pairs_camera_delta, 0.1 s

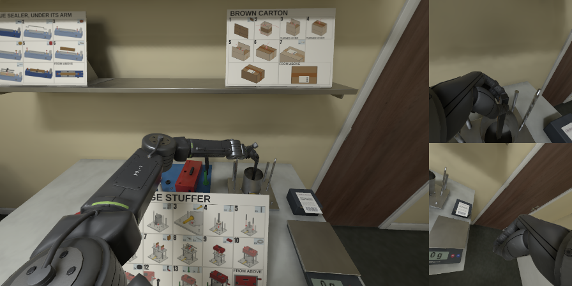R 472 171 245, 0 85 53, 57 -44 70, 0, tips 12 32 104, 16 40 105, 5 37 57, -8 34 51, -18 34 46. L 212 80 738, 69 63 36, -5 54 -84, 9, tips 12 -27 104, 20 -48 105, 5 -49 105, -9 -36 47, -18 -35 43. Base. Head 35 32. Camera 709, 0 -85 -53

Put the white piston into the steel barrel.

R: position x=+0 y=+0 z=-1 thumb thumb_x=+0 thumb_y=+4 thumb_z=-2 index index_x=+0 index_y=+1 index_z=-1 middle middle_x=+0 middle_y=+0 middle_z=+0 ring ring_x=+0 ring_y=+0 ring_z=+0 little little_x=+0 little_y=+0 little_z=+0 | L: position x=-1 y=-3 z=-2 rotation rx=+0.0 ry=-1.0 rz=-1.2 grip=-9 thumb thumb_x=+3 thumb_y=-22 thumb_z=-9 index index_x=-2 index_y=+11 index_z=-4 middle middle_x=-1 middle_y=+10 middle_z=-5 ring ring_x=+0 ring_y=+1 ring_z=+0 little little_x=+1 little_y=+1 little_z=+1 | base forward=+0 left=+0 turn_left=+0.0 | head pan=-0.1 tilt=+0.0
